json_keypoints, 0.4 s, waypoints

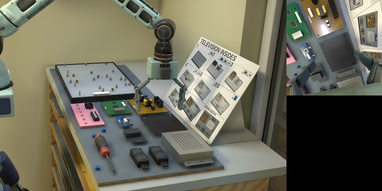R 579 -164 73, -1 1 -100, 99 -12 -1, 138. Base. Camera 53 -1458 644, 32 88 -35, 95 -32 4
{"arm": {"points": [581.1, -165.3, 193.4, 501.1, -154.9, 74.6, 657.9, -173.4, 72.3]}, "base": [0.0, 0.0, 0.000]}

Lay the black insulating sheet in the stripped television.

{"arm": {"points": [596.6, -174.1, 147.0, 517.5, -173.1, 27.1, 675.5, -174.0, 26.9]}}
